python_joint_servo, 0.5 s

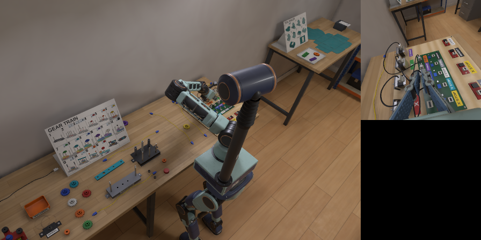R joints -20 72 -64 106 55 18 30, 463 -402 102, 1 -70 -71, -100 -2 0, 8. Torso joints 393. Base. Camera -437 882 1384, 48 -52 -71, -66 -75 9
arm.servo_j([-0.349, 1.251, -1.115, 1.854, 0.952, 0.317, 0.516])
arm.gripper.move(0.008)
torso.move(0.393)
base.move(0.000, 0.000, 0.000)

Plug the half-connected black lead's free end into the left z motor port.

arm.servo_j([-0.310, 1.275, -1.067, 1.832, 0.971, 0.279, 0.512])
arm.gripper.move(0.000)
